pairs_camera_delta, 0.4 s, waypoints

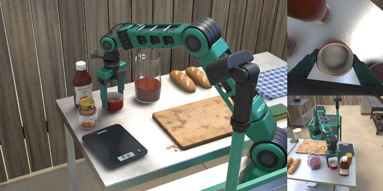R -130 24 1723, -1 86 52, 62 -40 68, 89. Camera 939, 1 -86 -51

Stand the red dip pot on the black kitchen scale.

position x=+20 y=-21 z=-66 grip=-19
